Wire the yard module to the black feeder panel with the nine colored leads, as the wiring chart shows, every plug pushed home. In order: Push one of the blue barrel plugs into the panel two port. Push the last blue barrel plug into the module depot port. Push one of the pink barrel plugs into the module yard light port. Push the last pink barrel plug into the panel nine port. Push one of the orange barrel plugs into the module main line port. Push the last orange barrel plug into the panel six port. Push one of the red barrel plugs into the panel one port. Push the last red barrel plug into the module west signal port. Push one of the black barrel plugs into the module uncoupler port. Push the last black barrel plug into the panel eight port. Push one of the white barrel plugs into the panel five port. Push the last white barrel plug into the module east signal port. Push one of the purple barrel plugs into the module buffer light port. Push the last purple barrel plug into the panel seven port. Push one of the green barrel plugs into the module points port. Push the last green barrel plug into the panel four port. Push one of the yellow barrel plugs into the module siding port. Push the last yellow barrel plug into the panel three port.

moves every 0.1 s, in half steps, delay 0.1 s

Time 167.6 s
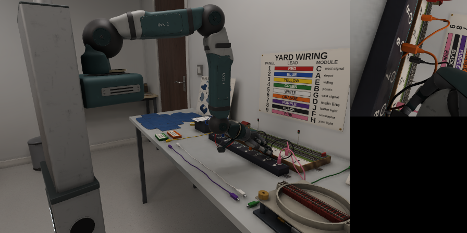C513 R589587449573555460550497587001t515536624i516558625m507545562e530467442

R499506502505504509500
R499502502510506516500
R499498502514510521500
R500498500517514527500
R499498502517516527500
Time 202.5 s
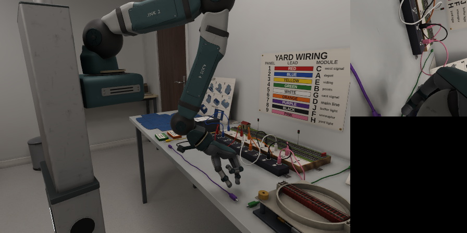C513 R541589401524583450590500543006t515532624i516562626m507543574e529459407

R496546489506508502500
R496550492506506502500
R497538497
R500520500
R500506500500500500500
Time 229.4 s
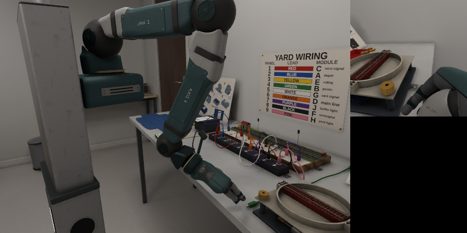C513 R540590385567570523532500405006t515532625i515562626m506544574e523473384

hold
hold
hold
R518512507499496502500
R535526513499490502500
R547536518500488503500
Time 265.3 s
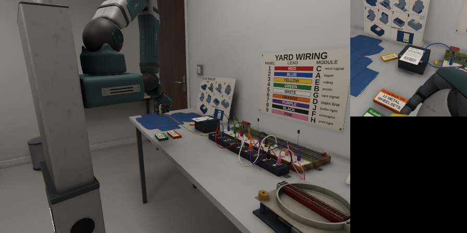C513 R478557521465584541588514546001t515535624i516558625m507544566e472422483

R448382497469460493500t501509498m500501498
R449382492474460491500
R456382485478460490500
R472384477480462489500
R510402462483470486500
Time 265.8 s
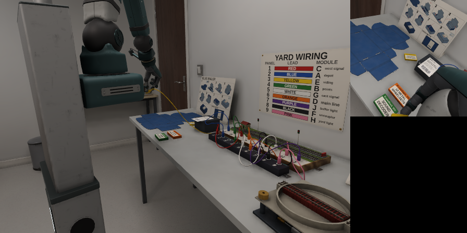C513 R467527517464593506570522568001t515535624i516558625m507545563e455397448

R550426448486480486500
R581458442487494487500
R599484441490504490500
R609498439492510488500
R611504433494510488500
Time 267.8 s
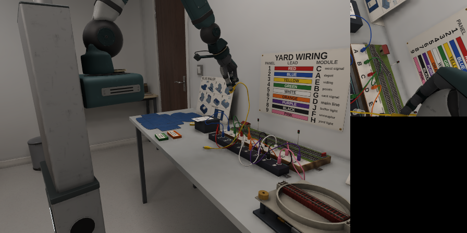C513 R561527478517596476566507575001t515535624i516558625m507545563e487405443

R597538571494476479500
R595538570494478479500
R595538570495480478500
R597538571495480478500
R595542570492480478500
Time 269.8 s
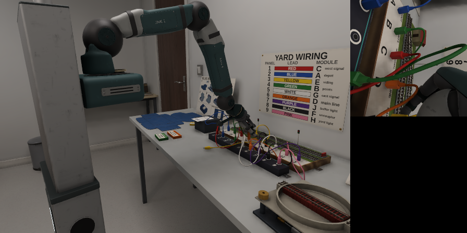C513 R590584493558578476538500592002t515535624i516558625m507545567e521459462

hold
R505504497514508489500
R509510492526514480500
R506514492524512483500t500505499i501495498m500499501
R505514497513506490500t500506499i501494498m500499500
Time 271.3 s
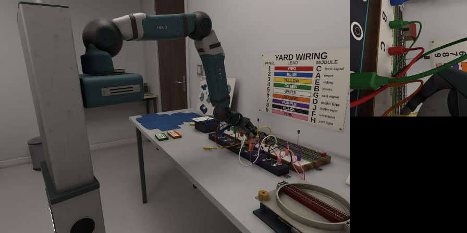C513 R592588493565574484544481588001t514535624i516558626m507544567e523468462

R501496498i502490496
R503496493t501509498i501491497m500501498
R509498486500502500500t501506499i501494498
R511498483500504500500t501505499i501495499m500500501
R511500483m500499503
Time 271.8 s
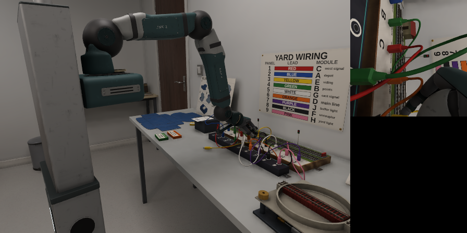C513 R592587492565574483544481588001t514535624i516557626m507545563e523467461

R504498495
R494498508500498500500m500499503
R489498517500496500500
R489498517
R494498511500498500500
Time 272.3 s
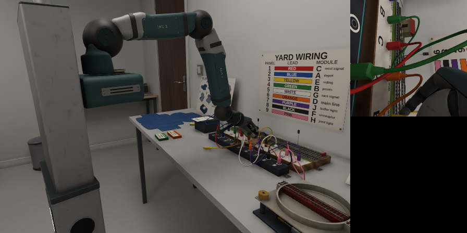C513 R593587491565574483545481588001t515535625i516558626m507544567e523467461

hold
R499500502
hold
hold
R500504500
R500506500
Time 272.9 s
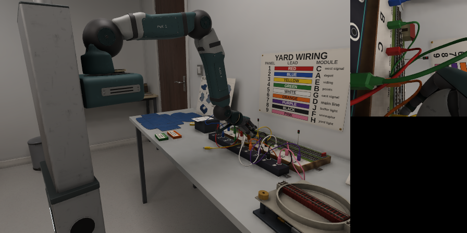C513 R592586493565574484544481588001t515535625i516558626m507544567e523466462

R500506500
R500506500
hold
Rt501507498i501493498
Rt501508498i501492498m500501499
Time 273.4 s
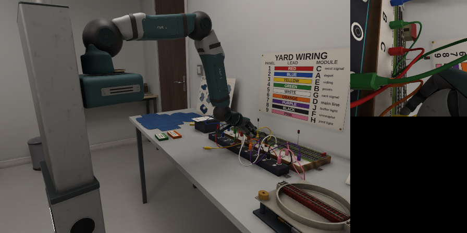C513 R592588493565574484544481588001t514535625i516558626m507544567e523468462

Rt501509498i501491497m500501498
Rt501510497i501490496
Rt502513496i502487495m500500498
R500504497t503516494i503484494m500500498
R500506497499500502500m500500498
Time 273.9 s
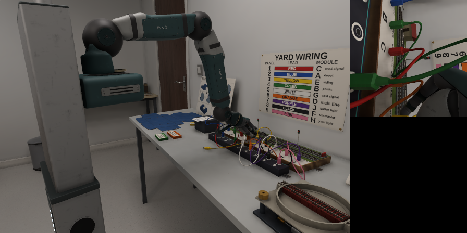C513 R592588493565574484544481588001t514535625i516557626m507545565e523468462

R500508497t503516495
R500510497
hold
hold
R500508500
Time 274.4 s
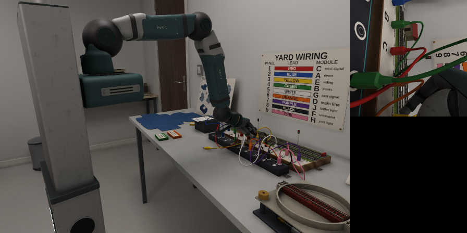C513 R592588492565574483544481588000t514537624i516558626m507545564e523468462

hold
Rt503518494i503481493m500500499
R500508497496500502500t504521492i504478491
Ri504477490
R500506497496500502500t504521492
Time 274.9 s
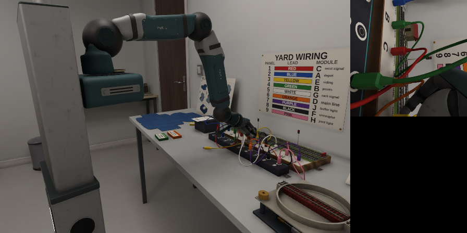C513 R591588493565574483544482588000t513537624i517558626m507545563e523468462

hold
R501506498499500502500
hold
hold
R500508497
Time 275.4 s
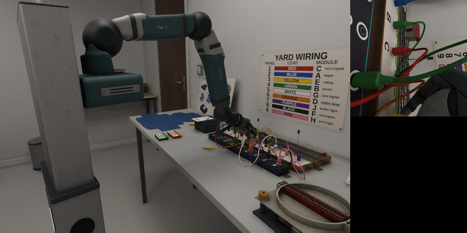C513 R591589492564574483543483589000t513537624i516558626m507545563e523468462

R498510496504502498500
R498512496511504496500
R498514496510504498500
R500516497506502499500
R501518496504502498500
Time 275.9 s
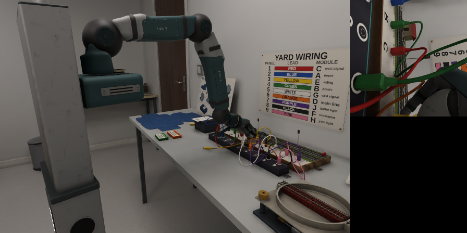C513 R591589492566574485544478587000t512537624i516558626m507545563e523470462

R498518496507502498500
hold
R500516497
R501510498499500502500
R500508497
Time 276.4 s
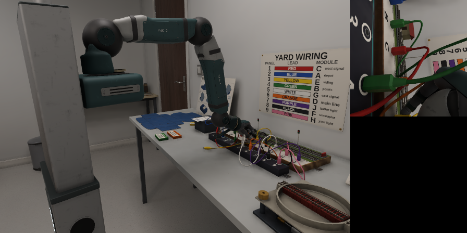C513 R591590492567573487545473585000t511538624i516558626m507545563e524472462

hold
R500504497t505514495i503483493m500500502
R500498497t504503499i501495498m499499507
R496492499t504495500i500503499
R487484500t504494500i500503499m500499509
R471464504500496500500t503494500i500503499
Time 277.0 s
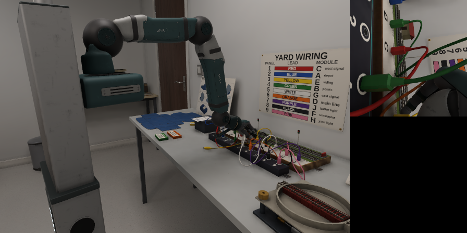C513 R591590492567573487546474585001t513536624i516560626m506543568e524471462

R457442506500496500500t501497501
R453416503500496500500
R456398500500496500500
R450394498499496504500t500501500i500499501
R438404494500498510500
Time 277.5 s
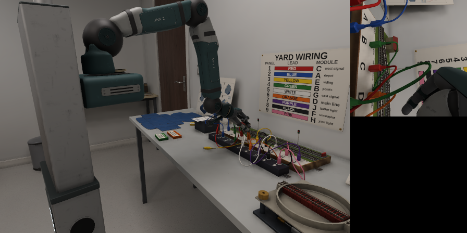C513 R582575493567573489543474586007t515531625i516562625m507543574e519453463

R417434492499498520500
R398466492499500530500
R391500494497500536500
R394526497495500537500
R411560502493500533500
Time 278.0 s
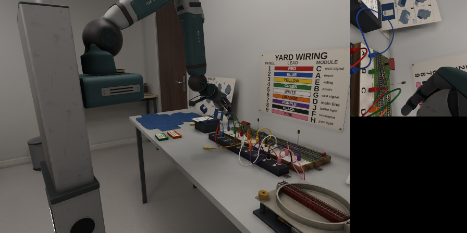C513 R558559491552585489545483588006t515532625i516561626m507543574e507430461

R432584511494500529500
R453600516495500522500
R469602519496498515500
R480584515497498510500
R487562513499500507500
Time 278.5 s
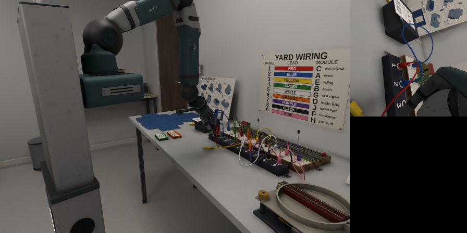C513 R541581493532594485547498588006t515532625i516561626m507543574e509442470

R491532508
R495512503
R499500502
hold
hold
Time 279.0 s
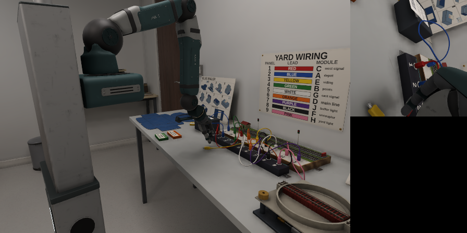C513 R539589495529595485547500588006t515532625i516561626m507543574e510450474

hold
R489522504500500503500
R480544509502502507500
R484550507
R493540505
R497524500
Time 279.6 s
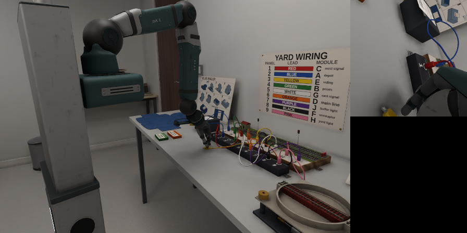C513 R536596496526595485548501588006t515532625i516561626m507543574e511456476

hold
hold
Rt500506500i501494500
hold
Rt500506500i501493500
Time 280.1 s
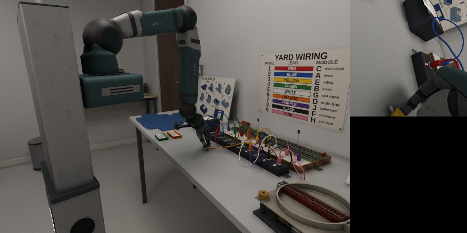C513 R536599497526596486548500588005t515532625i516561626m507543574e511459477

Rt500502499i501495498
R500504497500502503500m500500499
R501504496505514509500
R503502497512526517500i500497499
R504502495515536523500
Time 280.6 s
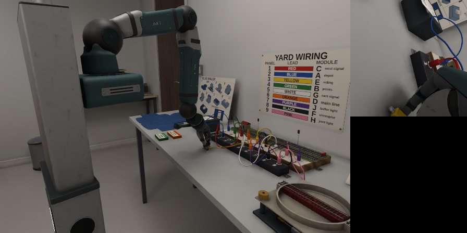C513 R536599497525596486549500587001t515535625i516559626m507543574e512459477

R507502495519542524500
R507502495521544522500
R505502494522544520500
R503502493525544520500
R503502493527544517500
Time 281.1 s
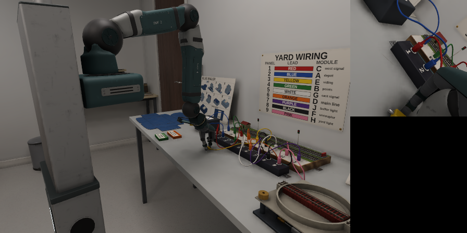C513 R536599496501600500578499562001t514534624i516558626m507543573e513458474

R503502493529544516500
R502502491530544514500
R501504493532542511500
R499504492534542509500
R499506492536540506500
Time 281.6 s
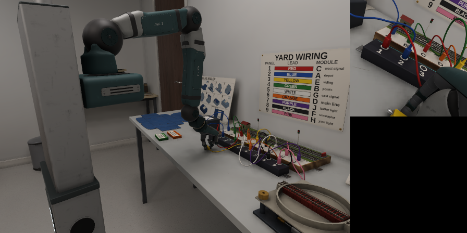C513 R536599496493597524595499531001t514535624i516558626m507543573e515461472

R499506492539538503500
R496508492542536503500
R496508492544534500500
R496510492547530497500
R496510492546526494500
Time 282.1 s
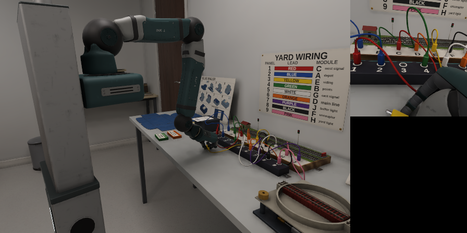C513 R536599495504580559600500494001t515535624i516559626m507543573e518472472

R498510493545522493500
R497510495542518493500
R498506496528510494500
R500504497
R501502498503502500500
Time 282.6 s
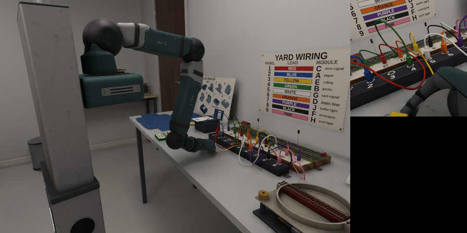C513 R536600495520554582597500476001t516535624i516559626m507543573e518489472

hold
R501502498500500500500
hold
hold
hold
R501464498498500499500
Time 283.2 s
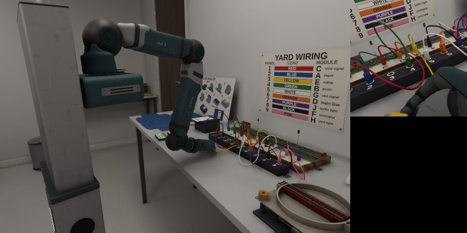C513 R536600495520553582597500476001t516534625i516558626m507543573e518490471

R500428497493496497500t498506498i501493498m500500499
R498416493474488487500t499510497i502489497m500500497
R496426489458480479500
R494436488451474475500m500500497
R493442487449472474500t501510497m500500497
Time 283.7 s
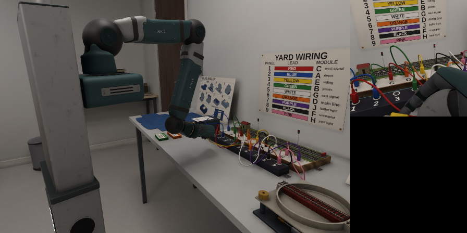C513 R535583492519568571598485488000t514535624i516557626m507543570e519472471

R492446488449470474500t501507498i501493497m500500497
R495448491449468474500t501505499i501495498m500500497
R497454495451468475500m500501498
R497460497451466475500
R500466500452466476500i500495499m500500501
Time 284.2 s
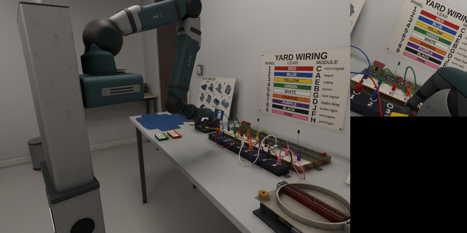C513 R534571488522589540590466526001t514535625i517558626m507544566e515450468

R500470503452464476500
R503476505452462476500
R505482509453462475500
R508488512455462476500
R511494514455460476500
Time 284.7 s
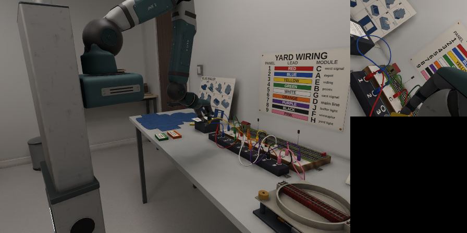C513 R535565488535593509566469568001t514535625i516558626m507544568e508437466

R510496516455460476500
R512498517458460476500
R519504521458460476500
R531514528459460477500
R556530545470472483500
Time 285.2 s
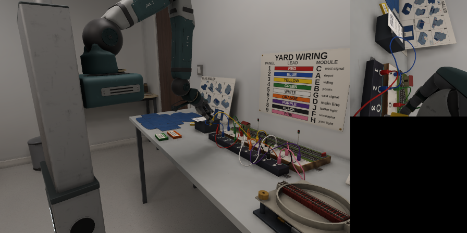C513 R540564492555583490531491595001t514535625i516558626m507544568e504433468

R577546560482484490500t501506498i501494498
R583556565t501507498i501493498m500500499
R576560559498498499500t501508497i501492497m500501498
R547562538t501509497i501491497
R517556517t501510497i502490497m500500497
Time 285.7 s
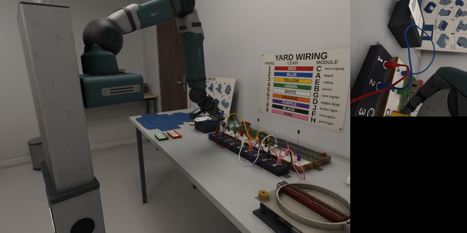C513 R560577506562578487520501598001t514535624i516557626m507544566e509446472

R502536504m500500497
Rt501509498i501492497
Rt501506499i501494498m500500499
Rt501505499i501495499m500500502
Rm499500503
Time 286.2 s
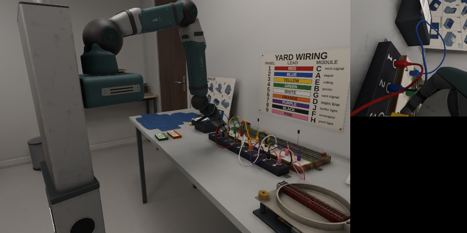C513 R560584507562578487520500598001t514535625i516557626m507544563e512454474

Ri500495498
Rm500500502
hold
hold
R510506498509502492500
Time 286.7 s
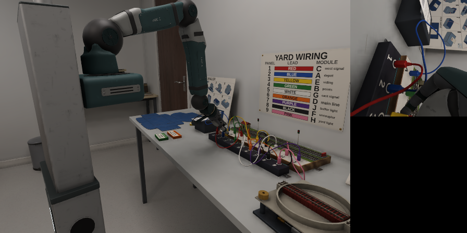C513 R560584507562578487520500598001t515535625i516558626m507544567e512454474

R515512494517504483500
R512514494515504484500t500506498
R508512496508502491500
R504510498i501495499
R498510499501500498500
